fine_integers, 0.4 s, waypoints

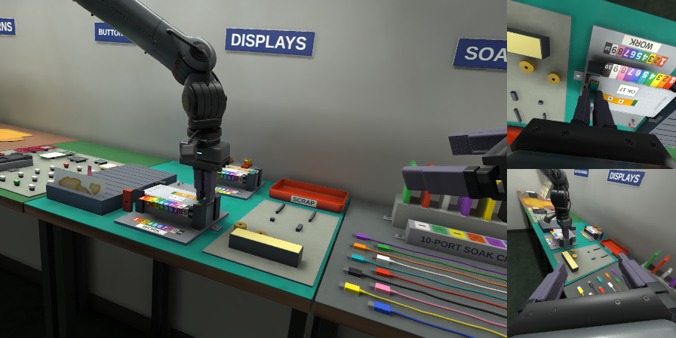R 173 -89 250, 69 68 -26, 72 -58 38, 94. L 346 299 73, 18 -1 -98, 6 100 0, 11. Base. Camera -270 28 316, 93 26 -25, 29 -95 10
17308,-8884,24965,-19328,-13035,-17499,9400,34551,29875,7333,899,29585,-47,1147,0,0,0

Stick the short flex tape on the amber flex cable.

17313,-8880,24967,-19328,-13033,-17501,9400,34553,29890,7165,901,29587,-45,1647,3,0,0
